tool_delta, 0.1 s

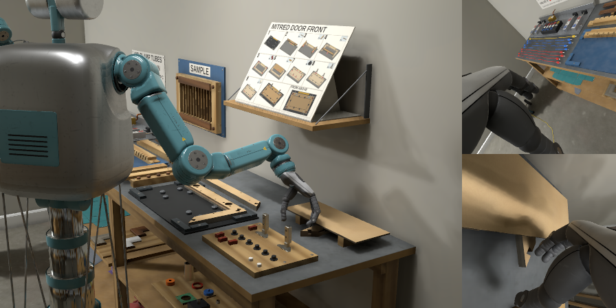R 192 624 1625, -21 90 -38, 95 9 -29, 61, tips 15 9 124, 21 85 126, 4 84 125. L -781 294 2152, 0 100 0, 10 0 -99, 96, tips 15 12 123, 21 -106 124, 4 -106 125. Base. Camera 656, 0 25 97, 100 0 0

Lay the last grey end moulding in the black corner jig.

R503501505500500500499t500500500i500500500m500500500 L500500500 B500500500
